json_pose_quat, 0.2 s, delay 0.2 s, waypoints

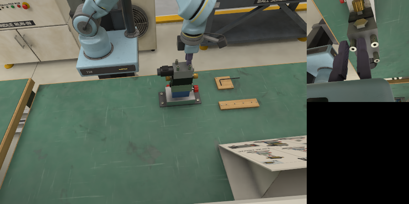R 415 415 213, -1 1 -100, 100 -4 -1, 15. Base. Camera 873 287 654, -56 -1 -83, 6 100 -5
{"arm": {"position": [0.415, 0.415, 0.213], "rotation": [0.004, -0.720, -0.694, 0.000], "gripper": 0.015}, "base": [0.000, 0.000, 0.000]}

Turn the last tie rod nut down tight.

{"arm": {"position": [0.413, 0.421, 0.215], "rotation": [0.002, -0.315, -0.949, -0.003]}, "base": [0.000, 0.000, 0.001]}
